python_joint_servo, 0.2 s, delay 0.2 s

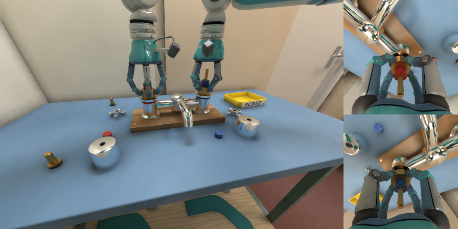R joints 80 48 -70 91 89 -90 43, 501 -195 107, 0 -1 -100, 97 25 0, 31, tips 0 -22 122, 21 0 122, 0 22 122, -22 0 122. L joints 101 16 -92 63 -73 78 -116, 501 -17 104, -1 1 -100, -100 0 0, 33, tips 0 21 122, 22 0 122, 0 -26 123, -24 0 123. Torso joints 444. Base. Camera 165 -19 212, 85 -17 -50, -20 -98 0
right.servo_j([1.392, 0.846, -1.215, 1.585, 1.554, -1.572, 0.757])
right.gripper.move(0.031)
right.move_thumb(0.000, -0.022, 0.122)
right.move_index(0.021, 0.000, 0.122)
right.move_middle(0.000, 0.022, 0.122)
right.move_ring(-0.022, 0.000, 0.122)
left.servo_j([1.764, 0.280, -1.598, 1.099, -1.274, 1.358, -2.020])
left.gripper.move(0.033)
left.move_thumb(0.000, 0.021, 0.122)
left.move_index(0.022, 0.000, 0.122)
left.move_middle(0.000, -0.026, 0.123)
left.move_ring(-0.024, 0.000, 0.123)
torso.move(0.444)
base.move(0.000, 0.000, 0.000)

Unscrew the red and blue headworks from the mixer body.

right.servo_j([1.393, 0.842, -1.223, 1.576, 1.557, -1.569, -0.152])
right.gripper.move(0.016)
right.move_thumb(0.000, 0.004, 0.106)
right.move_index(-0.016, 0.000, 0.096)
right.move_middle(0.000, -0.013, 0.097)
right.move_ring(0.015, 0.000, 0.096)
left.servo_j([1.806, 0.281, -1.678, 1.099, -1.194, 1.312, -1.134])
left.gripper.move(0.019)
left.move_thumb(0.000, -0.006, 0.103)
left.move_index(-0.017, 0.000, 0.093)
left.move_middle(0.000, 0.016, 0.092)
left.move_ring(0.017, 0.000, 0.092)
torso.move(0.445)
